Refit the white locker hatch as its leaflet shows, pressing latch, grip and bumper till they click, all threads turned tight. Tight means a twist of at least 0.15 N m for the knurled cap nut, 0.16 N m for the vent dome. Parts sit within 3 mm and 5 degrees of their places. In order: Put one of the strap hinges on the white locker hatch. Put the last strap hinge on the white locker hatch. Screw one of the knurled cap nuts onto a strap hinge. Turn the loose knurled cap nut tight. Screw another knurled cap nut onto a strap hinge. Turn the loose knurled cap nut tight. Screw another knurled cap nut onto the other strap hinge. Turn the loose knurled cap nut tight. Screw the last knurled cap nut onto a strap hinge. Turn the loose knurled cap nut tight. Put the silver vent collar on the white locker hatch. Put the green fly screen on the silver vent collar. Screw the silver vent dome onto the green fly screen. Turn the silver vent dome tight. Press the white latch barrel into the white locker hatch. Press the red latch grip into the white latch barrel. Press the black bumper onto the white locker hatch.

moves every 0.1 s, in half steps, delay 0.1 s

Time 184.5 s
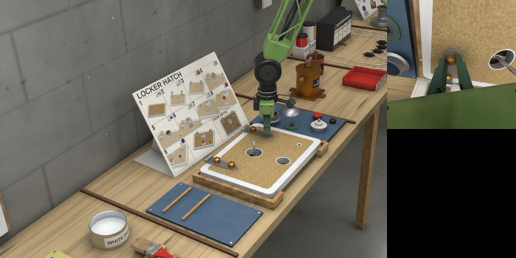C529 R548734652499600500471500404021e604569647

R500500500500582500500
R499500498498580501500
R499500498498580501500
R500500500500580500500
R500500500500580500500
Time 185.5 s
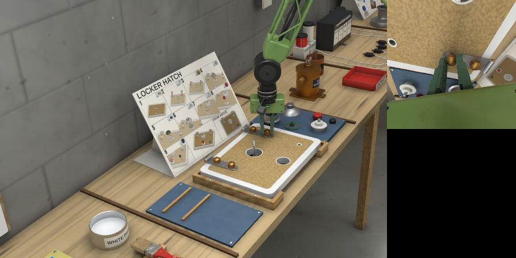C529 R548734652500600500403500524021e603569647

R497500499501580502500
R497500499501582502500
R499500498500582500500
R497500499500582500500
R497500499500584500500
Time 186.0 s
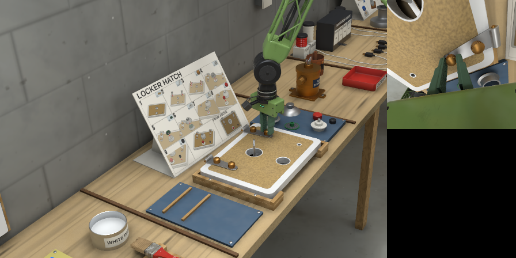C529 R549734652500600501447500585021e603569647

R497500499498584501500
R497502499499568503510
R497500499501536502507
hold
R500500500
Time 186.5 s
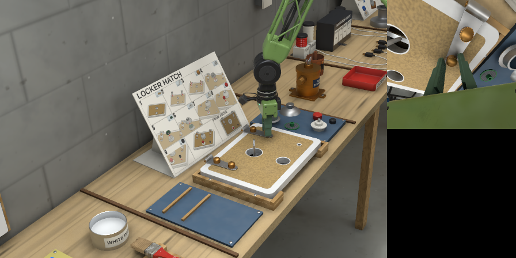C529 R548734652500600500492500600028e603569647

hold
hold
R500500500500466500500
R500500500500430500500
R500500500500418500500
R500500500500418500500
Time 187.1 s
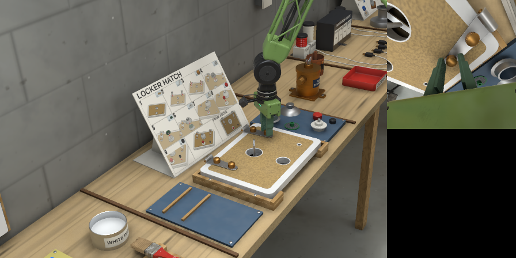C529 R548734652500600500453500588028e603569647

R500500500500418500500
R500500500500416500500
R500500500500416500500
R500500500500418500500
R500500500500418500500
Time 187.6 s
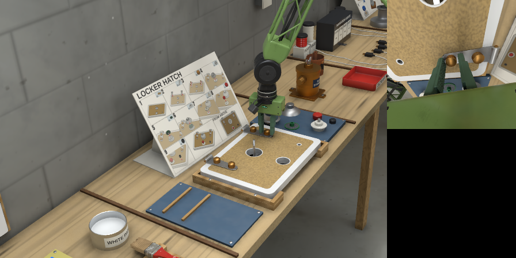C529 R548734652500600500405499530028e603569647

R500500500502418499500
R500500500502418499500
R500500500500416500500
R501500502500416500500
R500500500500418500500
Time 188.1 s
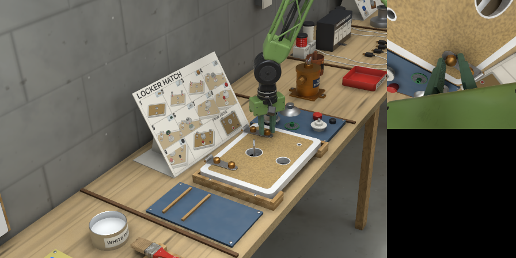C529 R548734652499600501411500454028e603569647

R500500500500418500500
R500500500500420500500
R500500500500420500500
R500500500500420500500
R500500500500420500500
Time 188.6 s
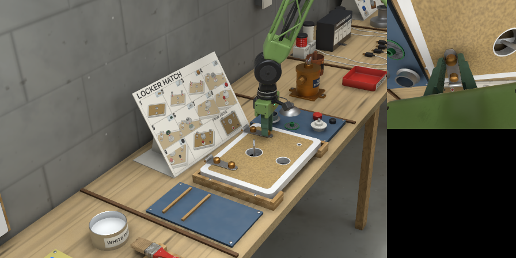C529 R548734652499600500467500406028e604569647

R500500500502420499500
R500500500502420499500
R500500500500420500500
R500500500500420500500
R500500500500420500500
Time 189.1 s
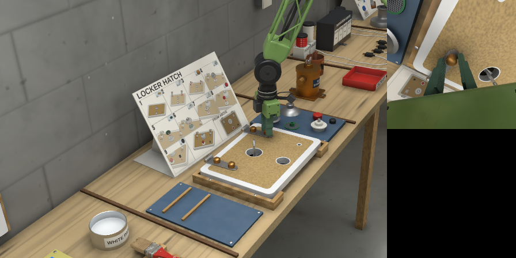C529 R548734652499600500540500409028e604569647

R500500500500420500500
R500500500500420500500
R500500500500420500500
R500500500500420500500
R500500500500418500500
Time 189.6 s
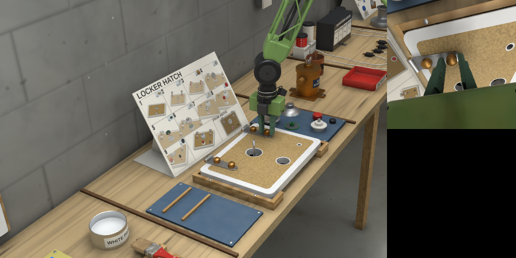C529 R548734652500600500592500461028e603569647

R500500500500416500500
R500500500500418500500
R500500500500418500490
R500500500500442500500
R500500500500476500500
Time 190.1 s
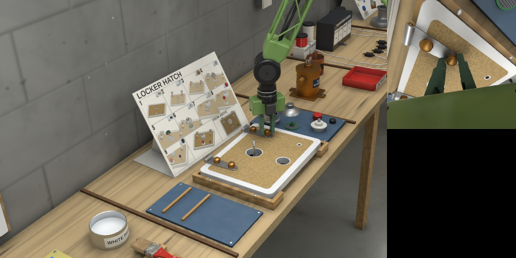C529 R548734652500600499595500530022e603569647

R498500501501494502493
R498500501501500502500
R498500501500526500500
R497500499500560500500
R497500499500578500500
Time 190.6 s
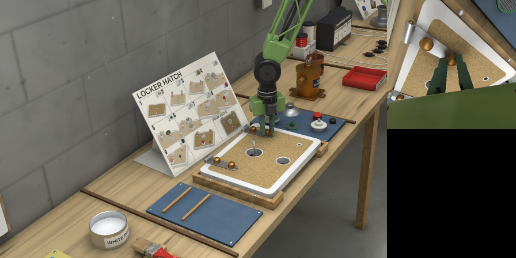C529 R548734652500600500599500513021e603569647

R498500501500584500500
R498500501500586500500
R498500501500584500500
R497500499500584500500
R497500499500584500500
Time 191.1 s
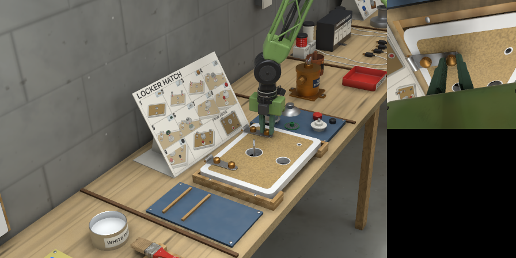C529 R548734652500600500580500440021e603569647

R498500501500582500500
R498500501501582502500
R498500501501582502500
R497500499498582501500
R497500499498582501500
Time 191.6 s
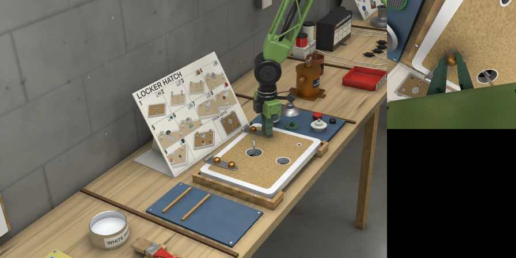C529 R548734652500600500517500402021e603569647

R498500501500582500500
R498500501500580500500
R498500501501580502500
R497500499501582502500
R499500498500582500500
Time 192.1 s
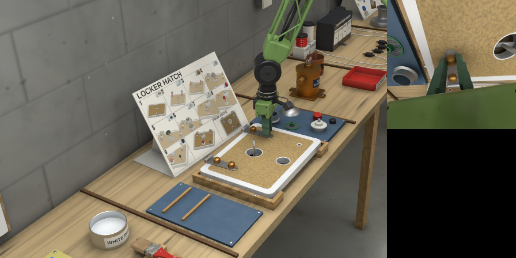C529 R548734652500600501446500416021e603569647

R498500501498582501500
R498500501499584503500
R498500501500584500500
R499500498500584500500
R499500498500584500500
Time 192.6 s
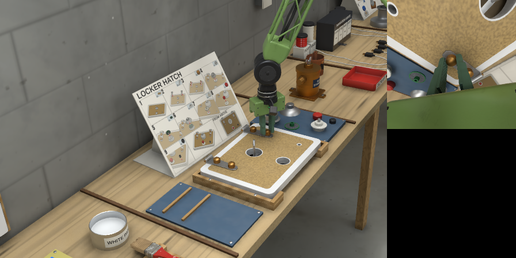C529 R548734652500600500403500478021e603569647

R497500499500584500500
R498500501501582502500
R498500501501582502500
R499500498498584501500
R497500499498584501500
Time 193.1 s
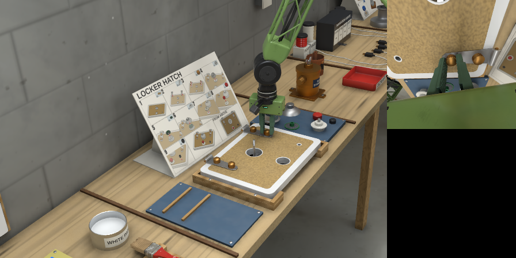C529 R549734652500600500415500552021e603569647

R497500499500584500500
R497500499500584500500
R497500499501584502500
R497500499501584502500
R497500499500568500510
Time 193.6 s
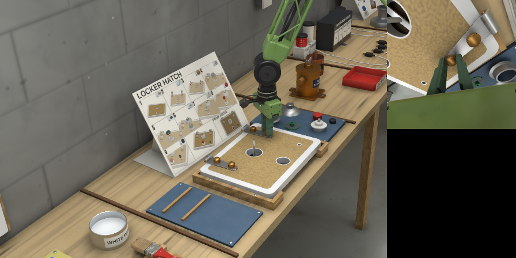C529 R549734652500600500476500597021e603569647

R497500499500534500506
R500500500
hold
hold
hold
R500500500500466500500
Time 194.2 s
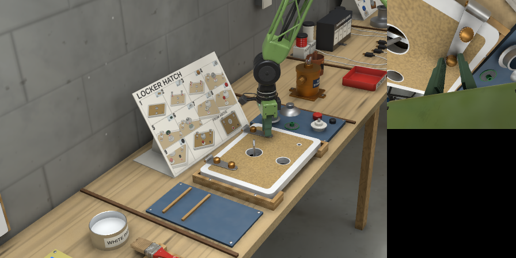C529 R548734652500600500491500600027e603569647

R500500500500432500500
R500500500500418500500
R500500500500418500500
R500500500500418500500
R500500500500418500500
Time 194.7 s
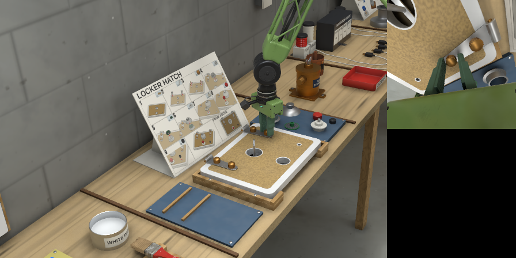C529 R548734652500600501434500575027e603569647

R500500500500416500500
R500500500500416500500
R500500500500418500500
R500500500500418500500
R500500500500418500500
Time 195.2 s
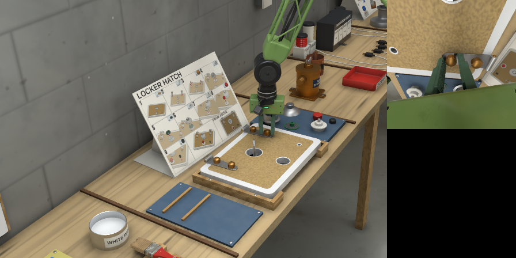C529 R548734652500600501400500507027e603569647

R500500500500418500500
R500500500500418500500
R500500500500416500500
R500500500500418500500
R500500500500420500500
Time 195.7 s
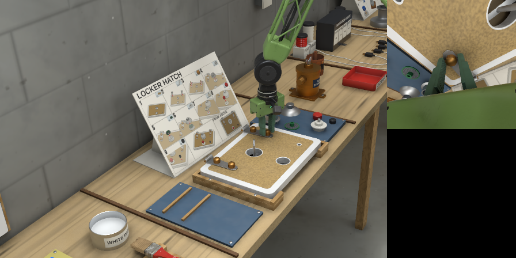C529 R548734652499600500424500435027e603569647

R500500500500420500500
R500500500502420499500
R500500500502420499500
R500500500500420500500
R500500500500420500500
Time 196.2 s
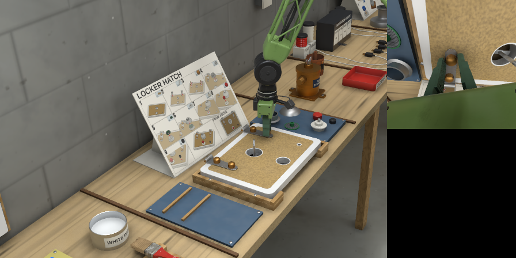C529 R548734652500600500489500401027e603569647

R500500500500420500500
R500500500500420500500
R500500500500420500500
R500500500500420500500
R500500500500420500500
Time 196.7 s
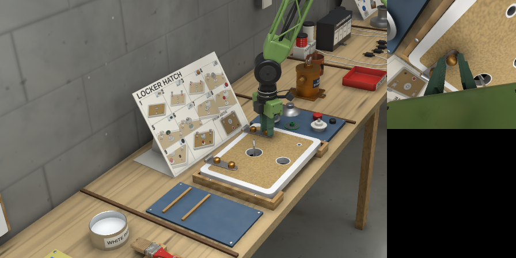C529 R548734652499600500560500420027e603569647

R500500500500420500500
R500500500500418500500
R500500500500418500500
R500500500500418500500
R500500500500418500500
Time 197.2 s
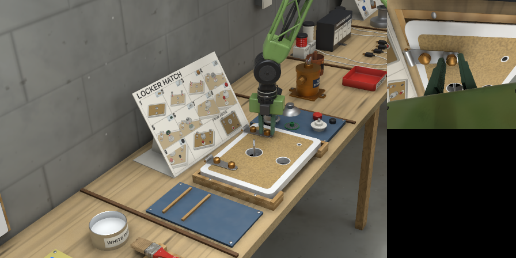C529 R548734652500600499599500483027e603569647

R500500500500418500490
R500500500501442502500
R500500500501474502500
hold
R498500501500502500500
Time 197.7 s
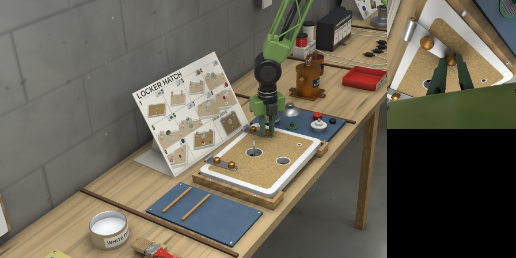C529 R548734652500600500595501533022e603569647

R498500501500526500494
R498500501500558500500
R497500499500578500500
R497500499500584500500
R497500499500584500500
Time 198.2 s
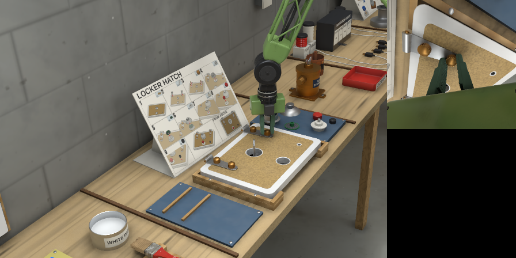C529 R548734652500600500600500490021e603569647

R498500501500584500500
R498500501500584500500
R497500499498584501500
R497500499498582501500
R498500501500582500500
